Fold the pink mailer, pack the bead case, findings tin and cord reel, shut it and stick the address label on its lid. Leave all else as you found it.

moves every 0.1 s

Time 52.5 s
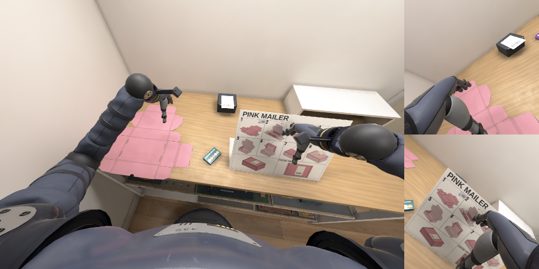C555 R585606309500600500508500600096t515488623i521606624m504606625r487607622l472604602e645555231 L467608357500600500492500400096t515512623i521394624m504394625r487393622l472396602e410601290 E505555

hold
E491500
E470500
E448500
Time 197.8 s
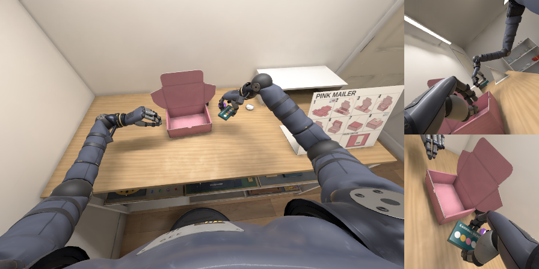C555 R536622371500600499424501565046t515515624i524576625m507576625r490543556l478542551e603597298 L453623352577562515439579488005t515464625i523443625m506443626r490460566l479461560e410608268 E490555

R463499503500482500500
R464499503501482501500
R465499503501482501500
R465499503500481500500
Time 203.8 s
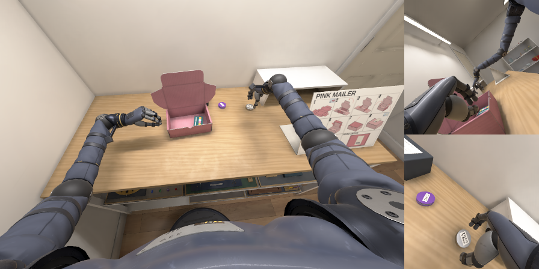C555 R582637405500600499487501599063t515508624i523586625m507586625r490540566l478539560e599592303 L453623351577562515439579488005t515464625i523443625m506443626r490460566l479461560e410608268 E490555

hold
hold
R501510506t500496500i500504500m500504500
R503522511
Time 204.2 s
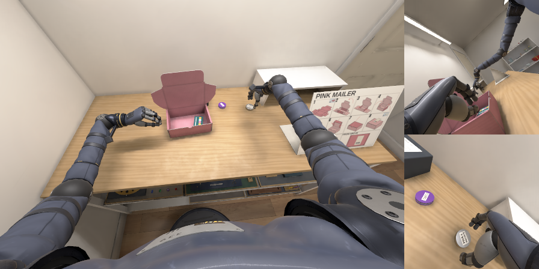C555 R582639407500600500487500599064t515507624i523586625m507586625r490540566l478539560e598592304 L453623352577562515439579488005t515464625i523443625m506443626r490460566l479461560e410608268 E490555

R502528509t500497500
R501526505
R500516501
R500505500
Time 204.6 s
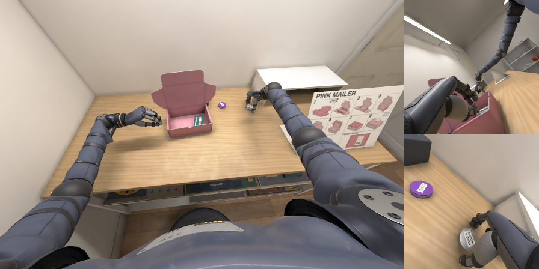C555 R583649409500600500487500599070t515504624i523589625m507589625r490540566l478539560e593593306 L453623352577562515439579488005t515464625i523443625m506443626r490460566l479461560e410608268 E490555

hold
hold
Rt500505500i500496500m500496500
Rt500506500m500495500
Ri500495500m500495500
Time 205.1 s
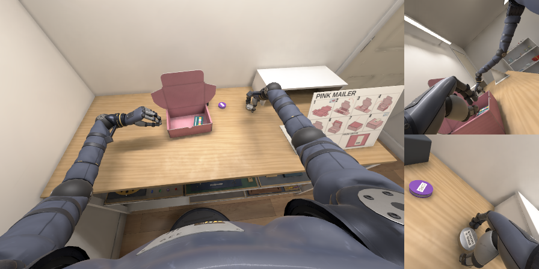C555 R583650409500600500487500599064t515508624i523587625m507587625r490540566l478539560e593593306 L453623352577562515439579488005t515464625i523443625m506443626r490460566l479461560e410608268 E490555

Rt500505500i500495500m500495500
Rt500505500i500495500m500495500
Ri500495500m500495500
Rt500504500i500495500m500495500
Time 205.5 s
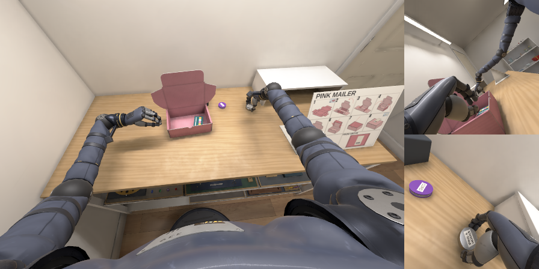C555 R583650409500600500487500599052t515513624i523581625m507581625r490540566l478539560e593593306 L453623352577562515439579488005t515464625i523443625m506443626r490460566l479461560e410608268 E490555

Rt500504500i500495500m500495500
Rt500504500i500495500m500495500
Rt500499500i500501500m500495500
Rt500506500i500498500m500498500l501500499
Rt501516498i499493499m500495499r500500498l501500498
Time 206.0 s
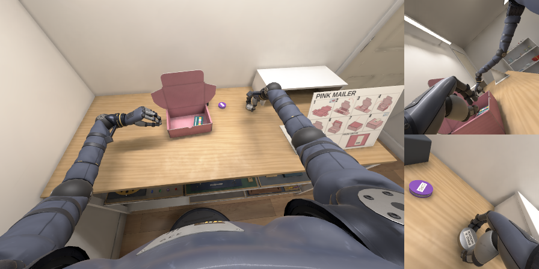C555 R583650409500600500487500599049t515513624i524578626m507576625r490540566l478539560e593593306 L453623352577562515439579488005t515464625i523443625m506443626r490460566l479461560e410608268 E490555

Rt502527495i499487498m499491497r500500497l501500497
Rt502527494m499489496
Rt502527494i499485497m499487496r500500497l501500497
Rr500500497
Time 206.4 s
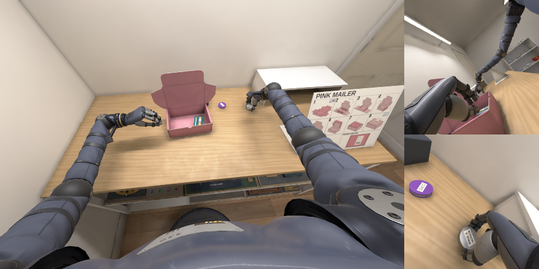C555 R583650409500600500487500599045t515517624i524578625m506575625r490540563l479539557e593593306 L453623352577562515439579488005t515464625i523443625m506443626r490460566l479461560e410608268 E490555

Rl501500497
Rr500500497
Rl500500498
R500497499
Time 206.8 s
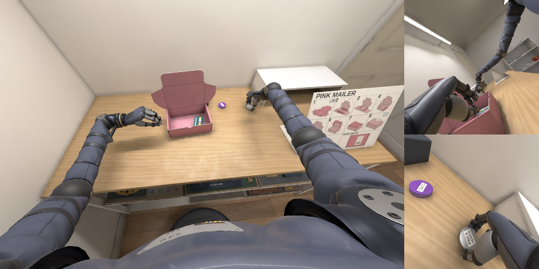C555 R583649409500600500487500599045t515516624i524577625m505575625r490540559l479539554e593593307 L453623352577562515439579488005t515464625i523443625m506443626r490460566l479461560e410608268 E490555

R499479495r500501498l500501498
R499459490
R498451482e528493487
R495453475m501489497r500501498l500501499
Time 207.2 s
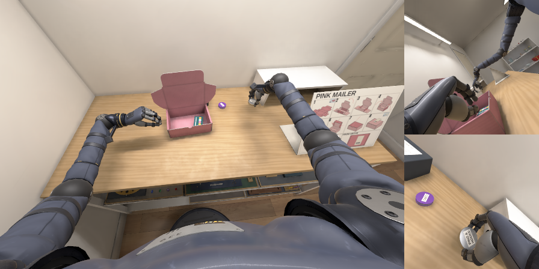C555 R582633404501600501487500599045t515516624i524577625m505575625r490541558l479540552e601592303 L453623352577562515439579488005t515464625i523443625m506443626r490460566l479461560e410608268 E490555

R485460472499498501500
R474469472499496501500
R463483475499495500500r499502499l500501499
R454495478499494500500
